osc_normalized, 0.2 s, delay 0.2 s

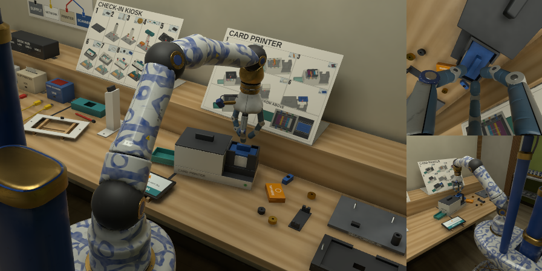R 601 -56 160, -1 -3 -100, 97 22 -2, 24, tips 0 -23 146, 15 11 145, -15 11 145. Base. Camera -497 -477 817, 77 40 -50, 49 -87 7

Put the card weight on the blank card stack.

[-0.176, 0.000, 0.116, 0.000, 0.000, 0.000, 0.30, 0.000, -0.008, 0.002, 0.000, 0.000, 0.000, 0.000, 0.000, 0.000, 0.000, 0.000, 0.000]
